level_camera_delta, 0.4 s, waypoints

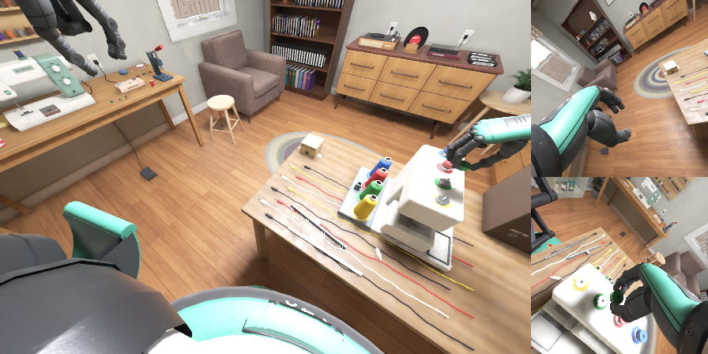R 496 330 308, 2 100 1, -91 1 41, 22, tips 15 26 124, 24 63 125, 6 64 125, -10 43 56, -22 42 51. L -272 96 338, 5 99 13, -34 14 -93, 40, tips 15 -19 125, 24 -74 126, 6 -74 125, -10 -40 66, -21 -40 59. Base. Head 20 48. Camera 644, -1 77 64, 100 2 0

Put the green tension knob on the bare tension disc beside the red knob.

R503508498500500500485t500511497i499496499m500493497r500500500l501500500 L500500500500500500501t500500500i500499500m500500500r500500500l500500500 B500500500
